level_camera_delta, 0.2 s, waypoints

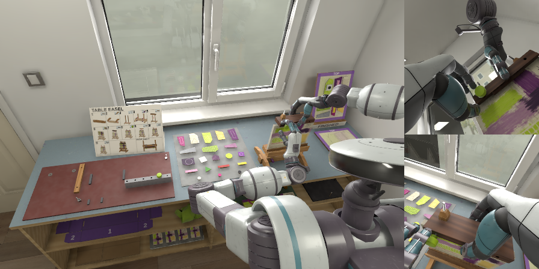R 516 789 1027, -33 94 -8, -23 0 97, 54, tips 22 15 153, 29 89 155, 6 90 154. L 433 791 944, -24 8 97, -15 98 -12, 36, tips 21 -29 153, 34 -86 154, 9 -86 154. Base. Camera 1112, 1 67 75, 100 -2 0

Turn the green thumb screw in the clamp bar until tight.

R500501500500500500485t503533494i500478494m500488497 L506514502500500500499t500501500i500501500m500500500 B500500500
